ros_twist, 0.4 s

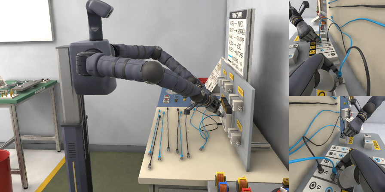R 693 -44 123, 76 6 -65, -7 100 0, 0, tips 18 37 124, 16 57 125, 6 45 63, -10 42 56, -22 42 51. L 695 208 85, 76 -7 -64, 8 100 0, 0, tips 18 -37 124, 17 -58 125, 6 -45 63, -10 -42 56, -22 -42 51. Base. Camera 473 -1474 604, -12 96 -26, 99 11 -3

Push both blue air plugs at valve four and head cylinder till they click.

right_twist: {linear: {x: -0.016, y: 0.000, z: 0.001}, angular: {x: 0.00, y: 0.00, z: 0.00}}
right_gripper: {position: 0.000}
right_thumb: {thumb_x: 0.000, thumb_y: 0.000, thumb_z: 0.000}
right_index: {index_x: 0.000, index_y: 0.000, index_z: 0.000}
right_middle: {middle_x: 0.000, middle_y: 0.000, middle_z: 0.000}
right_ring: {ring_x: 0.000, ring_y: 0.000, ring_z: 0.000}
right_little: {little_x: 0.000, little_y: 0.000, little_z: 0.000}
left_twist: {linear: {x: -0.017, y: -0.002, z: 0.000}, angular: {x: 0.00, y: 0.00, z: 0.00}}
left_gripper: {position: 0.000}
left_thumb: {thumb_x: 0.000, thumb_y: 0.000, thumb_z: 0.000}
left_index: {index_x: 0.000, index_y: 0.000, index_z: 0.000}
left_middle: {middle_x: 0.000, middle_y: 0.000, middle_z: 0.000}
left_ring: {ring_x: 0.000, ring_y: 0.000, ring_z: 0.000}
left_little: {little_x: 0.000, little_y: 0.000, little_z: 0.000}
cmd_vel: {linear: {x: 0.001, y: 0.000}, angular: {z: 0.000}}
